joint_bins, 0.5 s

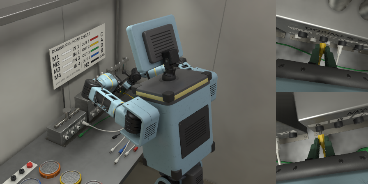R joints 97 39 -102 81 68 -46 35, 635 -233 67, 49 14 -86, 30 -95 2, 15. L joints 109 4 -111 79 -112 70 -80, 571 -2 113, 47 9 -88, 29 -96 5, 15. Torso joints 489. Base. Camera -767 1066 1218, 59 -62 -51, -70 -71 4

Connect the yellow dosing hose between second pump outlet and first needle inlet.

126 119 130 112 135 129 118 0 126 127 128 118 130 125 120 0 128 128 128 128
